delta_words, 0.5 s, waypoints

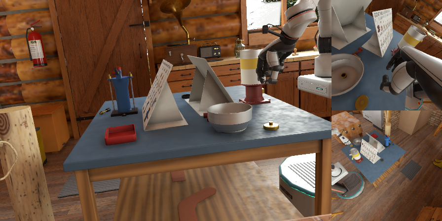R 378 216 1161, -19 98 -1, -13 -1 99, 11, tips 24 42 155, 25 88 157, 9 61 105, -14 57 94, -30 56 84. Base. Camera 1097, -3 23 97, 99 11 0

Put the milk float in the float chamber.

R left 17 down 108 near 107 tipnear 2 ccw 2 tipleft 4 close 4t500504500i500500500m500501500r500500501l500500499 B500500500
